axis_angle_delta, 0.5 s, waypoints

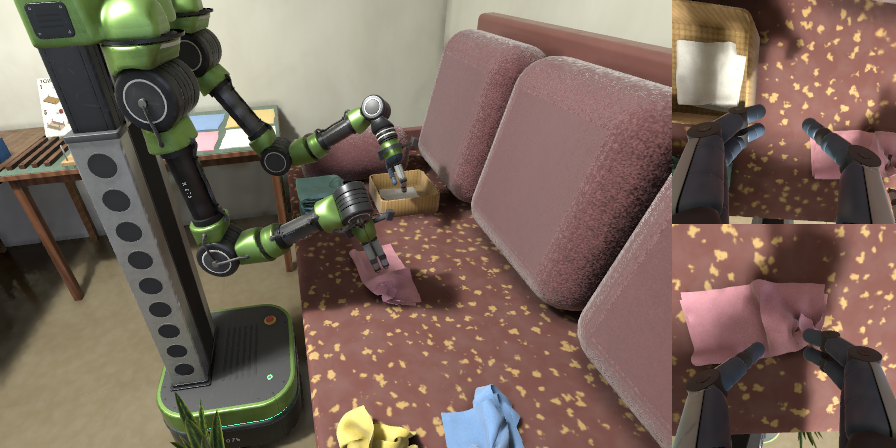R 506 -237 801, 33 -2 -94, 9 -99 5, 41, tips 0 -30 145, 12 29 147, -12 29 146. L 642 33 869, 27 1 -96, 3 -100 0, 40, tips 0 29 145, 12 -28 147, -12 -29 147. Base. Camera 322 -1043 1454, 9 83 -55, 99 -14 -5

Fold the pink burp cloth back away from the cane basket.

right position: -0.8 1.6 -0.8; rotation: -0.61 0.22 0.76 2.6; gripper: 4.2; thumb: 0.0 0.0 0.0; index: 0.0 0.0 0.0; middle: 0.0 0.0 0.0
left position: -2.7 -11.6 -1.9; rotation: -0.04 0.99 0.10 10.2; gripper: 4.3; thumb: 0.0 0.1 0.0; index: 0.0 -0.1 -0.1; middle: 0.0 0.0 0.0
base: 0.0 0.0 0.0
